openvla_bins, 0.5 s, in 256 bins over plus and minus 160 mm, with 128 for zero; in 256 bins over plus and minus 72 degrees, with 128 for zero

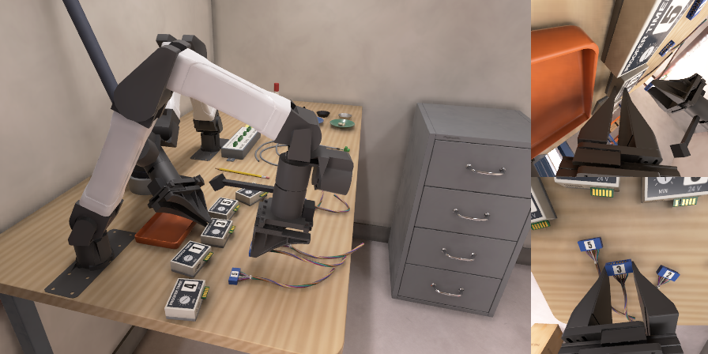R -19 132 691, -14 88 45, 10 -44 89, 34. L -131 95 797, 56 80 -24, 70 -60 -39, 11. Camera 478, 1 -89 -45

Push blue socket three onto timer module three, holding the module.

112 105 197 127 134 131 83 128 128 128 128 128 128 37
